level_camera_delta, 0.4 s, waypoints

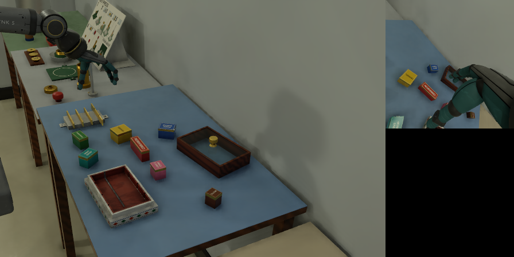R -258 510 1126, 0 100 0, 87 0 49, 81, tips 13 -10 103, 20 89 104, 5 90 105. Base. Camera 771, 2 50 87, 100 -3 0

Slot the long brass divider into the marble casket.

R500500501 B527555479
